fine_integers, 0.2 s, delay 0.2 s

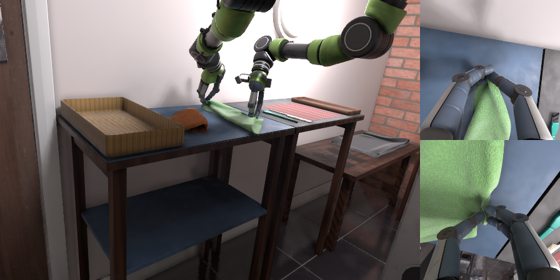R 517 -177 798, 0 0 -100, 47 -88 0, 1, tips 0 -17 144, 12 0 146, -12 1 145. L 697 -102 819, 41 -15 -90, 0 -99 17, 0, tips 0 3 144, 12 0 147, -12 -10 147. Base. Camera -157 602 1026, 72 -62 -32, -63 -77 9
51708,-17659,79817,30480,7548,-16,62,0,-1715,14388,1151,39,14575,-1152,76,14520,69668,-10164,81915,29102,477,6198,0,0,268,14389,1152,-48,14664,-1151,-1028,14676,0,0,0

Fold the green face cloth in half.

51670,-17713,81488,30466,7541,-21,0,0,141,13641,1152,-1461,13775,-1152,-1139,13875,69667,-10180,81911,29107,474,6195,0,0,-387,14063,1152,758,14240,-1152,-228,14358,16,-7,0
